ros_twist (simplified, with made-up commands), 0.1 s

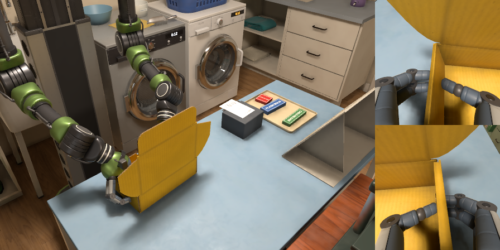R 537 -110 15, 65 -2 -76, 5 -100 6, 3, tips 0 -7 126, 12 14 129, -12 13 129. L 525 104 30, 68 3 -73, 6 -100 1, 15, tips 0 13 125, 12 -18 128, -12 -19 128. Base. Camera 1108 -375 737, -62 52 -59, 65 76 -1

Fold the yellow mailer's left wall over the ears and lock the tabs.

right_twist: {linear: {x: 0.000, y: 0.000, z: 0.000}, angular: {x: 0.00, y: 0.00, z: 0.00}}
right_gripper: {position: 0.000}
right_thumb: {thumb_x: 0.000, thumb_y: 0.000, thumb_z: 0.000}
right_index: {index_x: 0.000, index_y: 0.000, index_z: 0.000}
right_middle: {middle_x: 0.000, middle_y: 0.000, middle_z: 0.000}
left_twist: {linear: {x: 0.003, y: -0.001, z: -0.025}, angular: {x: 0.07, y: -0.02, z: 0.01}}
left_gripper: {position: 0.000}
left_thumb: {thumb_x: 0.000, thumb_y: 0.000, thumb_z: 0.000}
left_index: {index_x: 0.000, index_y: 0.000, index_z: 0.000}
left_middle: {middle_x: 0.000, middle_y: 0.000, middle_z: 0.000}
cmd_vel: {linear: {x: 0.000, y: 0.000}, angular: {z: 0.00}}
